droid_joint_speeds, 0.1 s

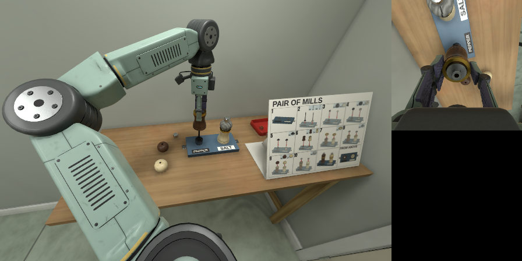R joints -44 119 72 97 58 102 -135, 663 -98 1054, 0 0 -100, -96 29 0, 49. Torso joints 602. Base. Head -9 41. Camera 239 -13 1339, 74 -12 -66, -16 -99 0

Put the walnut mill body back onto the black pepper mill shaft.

[0.00, -0.23, 0.11, 0.23, 0.21, -0.14, -0.12, 0.71, 0.000, 0.000, 0.000, 0.00, 0.00, 0.00]
